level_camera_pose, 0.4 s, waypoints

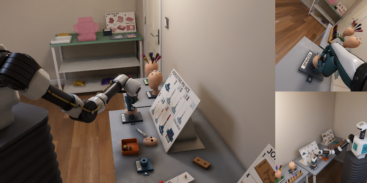R -77 713 1286, -1 100 6, -16 -6 99, 7, tips 20 31 105, 18 62 108, 7 45 69, -10 41 62, -21 40 56. Base. Camera 778, -2 42 91, 100 4 0
R481678572499600506484494599007t500500500i500500500m500500500r500500500l500500500 B500500500

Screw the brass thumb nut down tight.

R481678572500600506484494599001t489505500i509494500m500500499r500500499
